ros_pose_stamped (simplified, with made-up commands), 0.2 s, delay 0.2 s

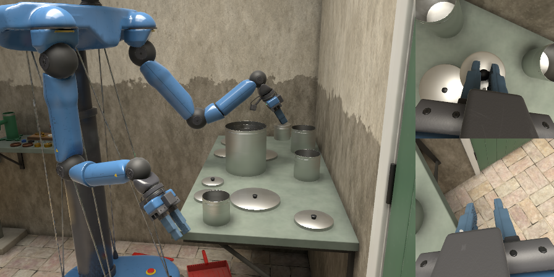R 530 -253 36, 67 -6 -74, -8 -100 0, 30. L 604 531 202, 45 27 -85, 51 -86 0, 16. Base. Camera 1034 -1028 584, -45 85 -28, 89 46 -3
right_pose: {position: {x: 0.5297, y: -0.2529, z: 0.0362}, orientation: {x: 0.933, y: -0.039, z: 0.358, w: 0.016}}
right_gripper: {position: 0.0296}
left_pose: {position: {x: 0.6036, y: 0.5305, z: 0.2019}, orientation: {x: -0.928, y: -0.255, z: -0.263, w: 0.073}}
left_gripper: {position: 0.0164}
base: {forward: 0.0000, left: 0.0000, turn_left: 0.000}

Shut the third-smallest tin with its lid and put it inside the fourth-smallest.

right_pose: {position: {x: 0.5294, y: -0.2529, z: 0.0362}, orientation: {x: 0.933, y: -0.039, z: 0.358, w: 0.015}}
left_pose: {position: {x: 0.6446, y: 0.4369, z: 0.2266}, orientation: {x: -0.946, y: -0.170, z: -0.270, w: 0.049}}
left_gripper: {position: 0.0003}
base: {forward: -0.0001, left: -0.0001, turn_left: 0.000}
